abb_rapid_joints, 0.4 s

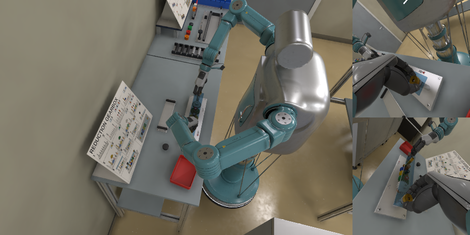R joints 100 51 -129 120 76 -22 -1, 367 -143 104, 0 0 -100, 31 95 0, 19, tips 14 29 125, 21 64 126, 4 61 125. L joints 86 43 -108 100 120 -54 -80, 367 137 103, 0 -1 -100, 49 87 -1, 18, tips 14 -29 125, 22 -65 126, 4 -61 125. Torso joints 408. Base. Camera 341 798 1180, 9 -56 -82, -97 -23 5
T_ROB_R: MoveAbsJ [99.7,50.7,-129.4,119.8,75.6,-21.5,-0.6], vmax, fine, tool0;
T_ROB_R: g_MoveTo 18.7;
T_ROB_R: Set_thumb [13.9,28.7,124.7];
T_ROB_R: Set_index [21.0,63.5,125.7];
T_ROB_R: Set_middle [4.0,61.4,125.0];
T_ROB_L: MoveAbsJ [85.8,43.4,-108.5,99.8,120.3,-54.2,-80.3], vmax, fine, tool0;
T_ROB_L: g_MoveTo 18.5;
T_ROB_L: Set_thumb [14.2,-29.5,124.6];
T_ROB_L: Set_index [21.5,-64.7,125.8];
T_ROB_L: Set_middle [3.6,-61.1,125.1];
Set_torso [408.0];
Set_base [0.0,0.0,0.0];

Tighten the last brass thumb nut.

T_ROB_R: MoveAbsJ [79.2,55.1,-108.8,130.9,30.9,-49.3,58.2], vmax, fine, tool0;
T_ROB_R: g_MoveTo 3.7;
T_ROB_R: Set_thumb [19.1,45.0,120.4];
T_ROB_R: Set_index [20.8,53.5,123.4];
T_ROB_R: Set_middle [4.7,58.7,124.2];
T_ROB_L: MoveAbsJ [85.7,32.6,-107.6,88.9,122.1,-74.7,-106.2], vmax, fine, tool0;
T_ROB_L: g_MoveTo 3.6;
T_ROB_L: Set_thumb [17.3,-42.4,121.6];
T_ROB_L: Set_index [20.9,-54.4,123.1];
T_ROB_L: Set_middle [4.0,-56.6,123.3];
Set_torso [408.9];
